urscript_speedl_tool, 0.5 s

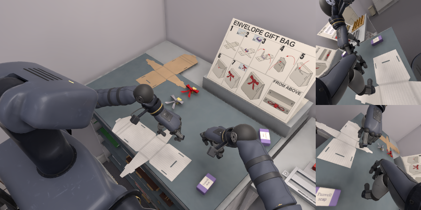R 146 773 486, -1 100 -1, -50 1 86, 20, tips 16 22 106, 17 71 108, 6 43 74, -10 40 66, -21 39 60. L -6 768 544, 1 100 0, -89 0 46, 22, tips 16 -21 106, 17 -72 107, 6 -44 74, -10 -40 66, -21 -39 59. Base. Camera 1652, -5 72 69, 100 7 0

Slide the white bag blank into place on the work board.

speedl(in_tool([0.009, 0.249, 0.056, 0.01, 0.00, -0.32]), a=5) # right
rq_move(202) # right
set_thumb([0.000, 0.000, 0.000]) # right
set_index([0.000, 0.000, 0.000]) # right
set_middle([0.000, 0.000, 0.000]) # right
set_ring([0.000, 0.000, 0.000]) # right
set_little([0.000, 0.000, 0.000]) # right
speedl(in_tool([-0.110, 0.234, -0.037, 0.01, 0.00, -0.38]), a=5) # left
rq_move(203) # left
set_thumb([0.001, 0.000, 0.001]) # left
set_index([-0.002, -0.002, 0.001]) # left
set_middle([0.000, 0.000, 0.003]) # left
set_ring([0.000, 0.000, 0.003]) # left
set_little([0.000, 0.000, 0.003]) # left
set_base([0.000, 0.000, 0.000])
